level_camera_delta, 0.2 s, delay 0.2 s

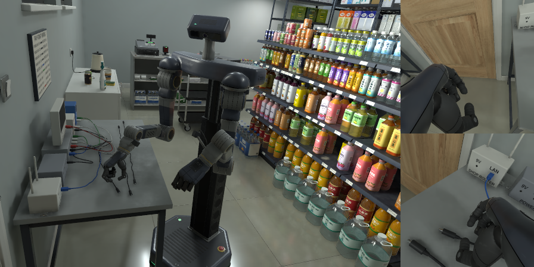R -310 720 1120, 19 93 -30, -84 0 -54, 11, tips 18 28 107, 18 66 108, 6 44 74, -10 40 66, -22 39 60. L -13 597 937, -25 94 23, 66 -1 75, 9, tips 18 -30 106, 18 -64 108, 6 -44 74, -10 -40 66, -21 -40 59. Base. Camera 752, 4 37 93, 99 -10 0

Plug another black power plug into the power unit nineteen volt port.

R512531482500501500501t500500500i500500500m500500499r500500500l500500500 L500500499500500500501t500501500i500500500m500500500r500500500l499500499 B500500500
